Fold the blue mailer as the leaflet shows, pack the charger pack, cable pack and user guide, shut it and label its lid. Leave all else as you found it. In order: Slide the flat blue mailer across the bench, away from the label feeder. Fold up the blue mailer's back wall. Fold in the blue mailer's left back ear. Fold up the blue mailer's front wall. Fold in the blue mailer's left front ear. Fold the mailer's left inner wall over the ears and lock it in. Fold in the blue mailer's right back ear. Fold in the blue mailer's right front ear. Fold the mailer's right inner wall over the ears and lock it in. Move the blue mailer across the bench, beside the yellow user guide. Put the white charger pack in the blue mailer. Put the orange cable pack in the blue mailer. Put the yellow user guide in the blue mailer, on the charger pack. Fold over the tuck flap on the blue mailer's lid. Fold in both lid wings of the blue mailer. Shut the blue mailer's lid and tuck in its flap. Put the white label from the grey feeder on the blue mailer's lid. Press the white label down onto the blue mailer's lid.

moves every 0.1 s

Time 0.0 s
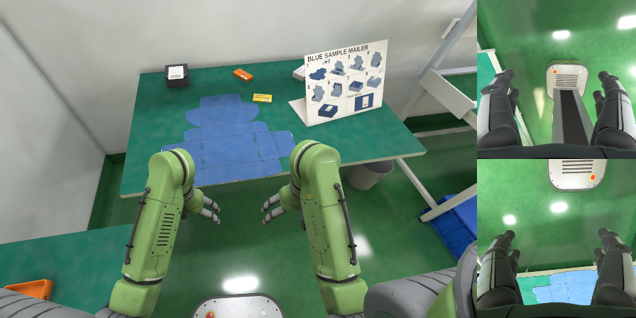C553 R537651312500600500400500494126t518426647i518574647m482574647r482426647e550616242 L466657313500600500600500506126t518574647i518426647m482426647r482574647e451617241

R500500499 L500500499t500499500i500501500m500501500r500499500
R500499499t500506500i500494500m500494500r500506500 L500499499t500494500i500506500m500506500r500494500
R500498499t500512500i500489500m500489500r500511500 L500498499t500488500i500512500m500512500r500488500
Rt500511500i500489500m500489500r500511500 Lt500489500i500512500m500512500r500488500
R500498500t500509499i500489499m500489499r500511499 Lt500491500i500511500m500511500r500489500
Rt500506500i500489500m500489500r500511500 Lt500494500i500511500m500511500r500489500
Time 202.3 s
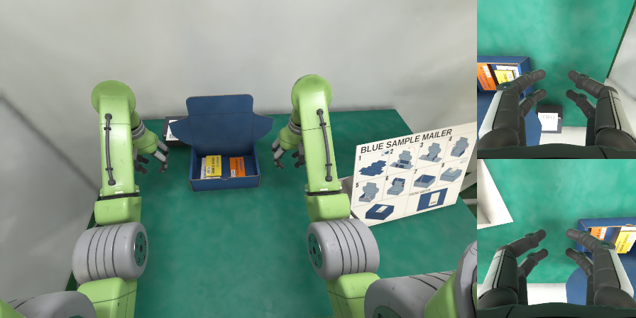C553 R537634352500600507400500493030t518477647i518523647m482523647r482477646e546604277 L434636349500600504400501493034t519525647i518475647m482475647r482525647e446604274

R475453526506500500500 L490466542507509498500
R475453525505500500500 L494470539509518496500
R475453524505501501500 L498479531510526494500
R475454524505504503500 L500486524510530494500
R476460524502513505500 L502493518510532493500
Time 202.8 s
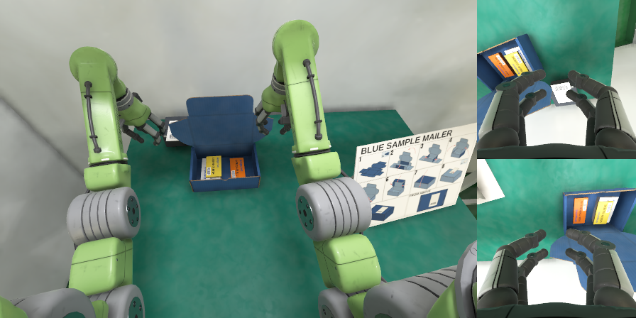C553 R524611365498599515400499497030t518477647i518523647m482523647r482477646e540589289 L432626366513598515405508531034t519525647i518475647m482475647r482525647e440598288

R477467524498522508500 L503495517510532493500
R480476522495528511500 L504497516510532493500
R483482520494530512500e497473525 L505498516509532493500
R487487517493531512500 L505497515509532493500
R488490515492531512500e501488522 L505497514509532493500
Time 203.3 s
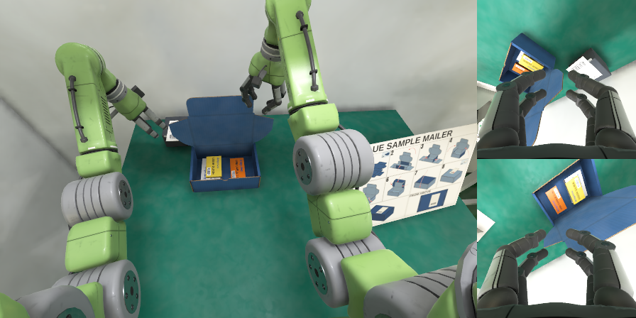C553 R515601375486599508413484547030t518477647i518523647m482523647r482477646e538572300 L435624375535592516439509579034t519525647i518475647m482475647r482525647e434598295

R489492513492531512500e502495521 L505497514509532493500
R489492513492531512500 L504498514509532493500
R490491513492530512500 L504497515509531492500
R489492512492530512500e503501515 L505497514509530493500e491471523
R489493512492530512500e503508516 L504497508506519496500e495476514
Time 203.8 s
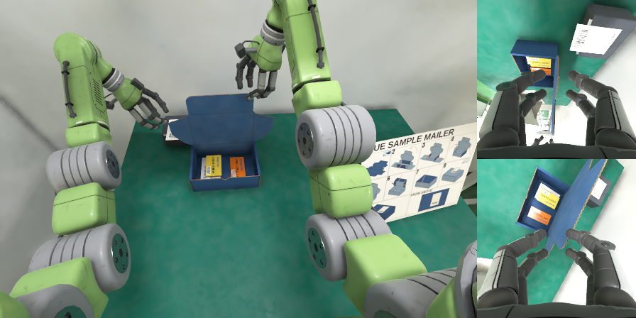C553 R508596382470595504454481587030t518477647i518523647m482523647r482477646e539567309 L437623382553585505490501599034t519525647i518475647m482475647r482525647e429589306

R490495512492530512500e503508512 L502498501503507499500e499489505
R491502510493528511500
R492508508494523509500
R495510504496514506500 L501499498
hold
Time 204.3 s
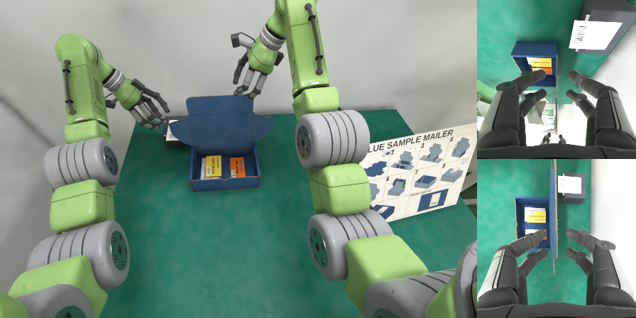C553 R503598387458591508491488599030t518477647i518523647m482523647r482477646e540572312 L437623382553585505492499600034t519525647i518475647m482475647r482525647e428586307

R501500499
R501499499501500500500
hold
R501499498
hold
hold
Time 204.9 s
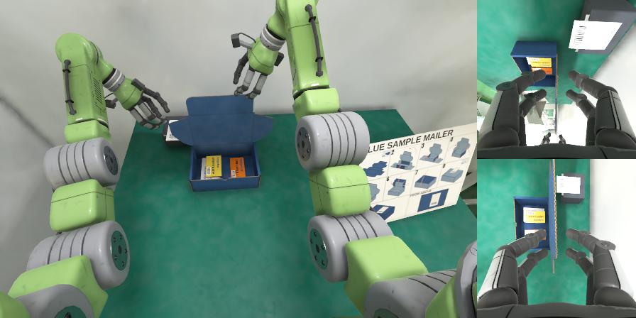C553 R503599388458590509492487599030t518477647i518523647m482523647r482477646e540572311 L437623383553585505492499600034t519525647i518475647m482475647r482525647e428586307

R502499498 L501499498
R502499497
L502499497
hold
hold
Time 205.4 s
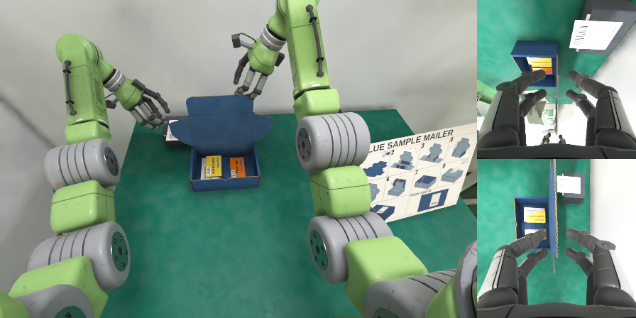C553 R503599387458590509492487599030t518477647i518523647m482523647r482477646e540572311 L438623382553585505492499600034t519525647i518475647m482475647r482525647e428587307

hold
R500507499t500505500i500495500m500494500r500505500 L504502499500500498500
R500515499 L507506499500500497500
R499520499t500505500i500495500m500494500 L508509499500500496500
R499519499t500505500i500495500m500494500r500505500 L508510499500500496500
R499519499501500499500t500505500i500495500m500494500r500505500 L509509499500500496500
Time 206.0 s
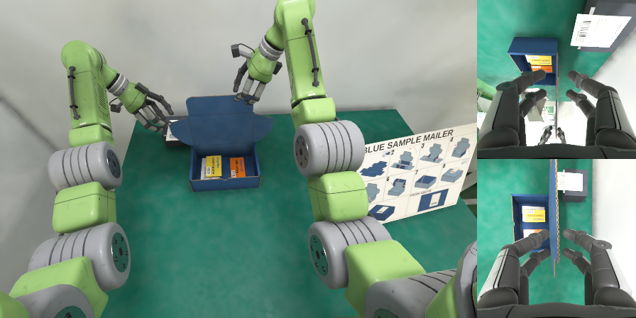C553 R503605387458590509492487599020t518482647i518518647m482517647r482482646e540577311 L440626383556582505492500600034t519525647i518475647m482475647r482525647e428589307

R500517499t500505500i500495500m500494500r500505500 L509509499500500496500
R500511499t500505500i500495500m500494500r500505500 L509509499501500496500
Rt500505500i500495500m500494500r500505500 L508509499501500496500
Rt500505500i500495500m500494500r500505500 L508509499500500496500
Rt500505500i500494500m500494499r500505500 L509508499500500496500
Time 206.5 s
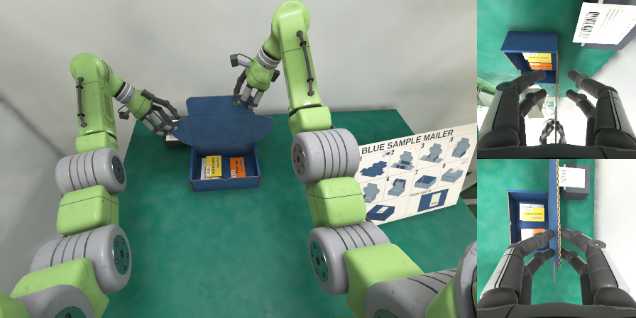C553 R502611388459591509492486599005t518490647i518511647m482509647r482489647e540581310 L444631383562578505492500600034t519525647i518475647m482475647r482525647e429594307

Rt500505500i500494500r500505500 L509508499500500496500
R501500497502500501500t500502499i500496498m500494498r500504498 L508508499500500496500
R502502490510500501500t500508495i500487493m500485493r500513493 L505505499
R502503482518500501500t500514492i500478487m500477487r500522488
R502505478523500501500t500516491i500476486m500475485r500524486
